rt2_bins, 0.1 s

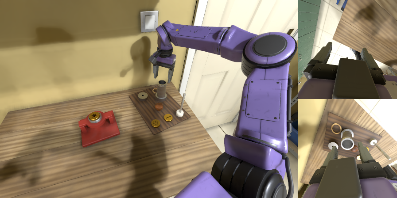R 539 -424 152, 0 0 -100, -89 -45 0, 66. L 439 390 216, 0 0 -100, 0 -100 0, 94. Base. Head -35 44. Camera 117 -47 542, 59 -41 -69, -57 -82 0

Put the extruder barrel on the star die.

0 128 128 118 128 128 128 75 128 128 128 128 128 128 0 128 128 128 128 128
